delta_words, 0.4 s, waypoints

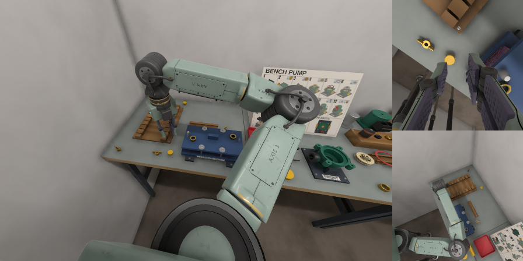R -113 392 353, 0 100 0, 86 0 51, 29. Base. Camera 519, 0 74 67, 100 0 0

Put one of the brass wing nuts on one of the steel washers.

R left 53 down 48 near 23 ccw 46 B500500500
